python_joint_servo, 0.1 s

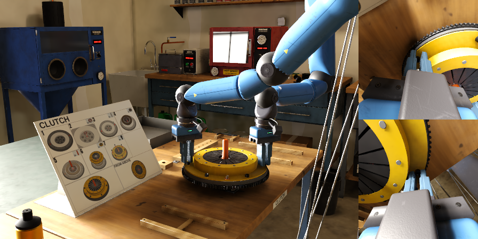R joints -39 -17 110 0 -92 104, 269 -59 899, 0 1 -100, -90 -43 0, 12. L joints -34 35 42 0 -77 -31, 533 -84 901, 0 0 -100, -90 -43 0, 12. Torso joints 839. Base. Camera 516 1194 1343, 3 -97 -23, -100 -3 -1
right.servo_j([-0.686, -0.305, 1.919, 0.007, -1.613, 1.811])
right.gripper.move(0.012)
left.servo_j([-0.585, 0.618, 0.735, -0.001, -1.351, -0.538])
left.gripper.move(0.012)
torso.move(0.839)
base.move(0.000, 0.000, 0.000)

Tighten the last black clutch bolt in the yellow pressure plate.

right.servo_j([-0.684, -0.301, 1.918, 0.004, -1.617, 2.038])
right.gripper.move(0.000)
left.servo_j([-0.589, 0.616, 0.737, -0.001, -1.351, -0.762])
left.gripper.move(0.000)
